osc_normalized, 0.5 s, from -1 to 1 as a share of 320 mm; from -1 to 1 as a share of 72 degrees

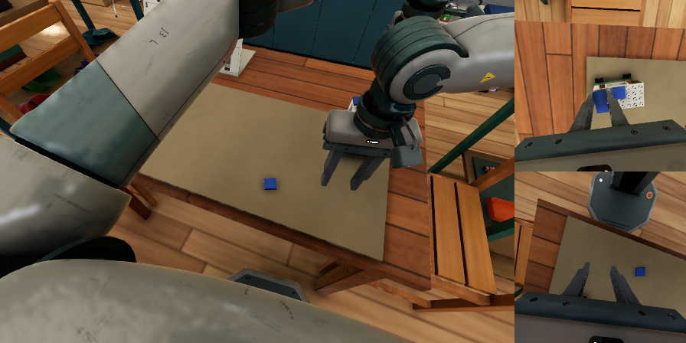R 397 -85 115, 0 0 -100, -10 99 0, 50. L 664 -149 141, 0 0 -100, -100 -10 0, 31. Base. Camera 123 18 514, 52 15 -84, 27 -96 0

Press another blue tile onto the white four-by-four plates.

[0.000, 0.000, 0.000, 0.000, 0.000, 0.000, 0.22, 0.002, 0.001, -0.020, 0.002, 0.001, 0.007, 0.68, 0.000, 0.000, 0.000]
